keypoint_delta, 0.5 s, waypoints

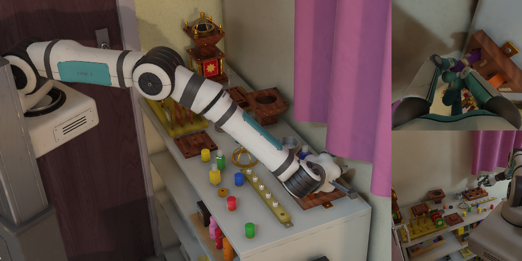R 278 1027 1315, 42 50 76, -91 29 31, 20, tips 0 -12 145, -21 7 88, -10 -14 112, -15 21 151, -39 -13 146. Base. Camera 1115, -4 55 83, 100 8 0

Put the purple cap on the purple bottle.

R485496515514514473544505472t500506497i501499506m498497493r505492496l500500500 B500500500
